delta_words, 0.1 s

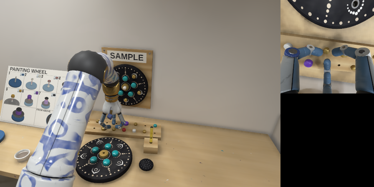R -123 539 729, 0 100 -1, -88 0 47, 24, tips 0 -20 132, 17 10 132, -17 10 133. Base. Camera 1377, 1 44 90, 100 -1 0

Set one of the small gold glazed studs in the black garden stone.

R right 1 down 4 tipaway 0 open 1t500500500i500500500m500500500
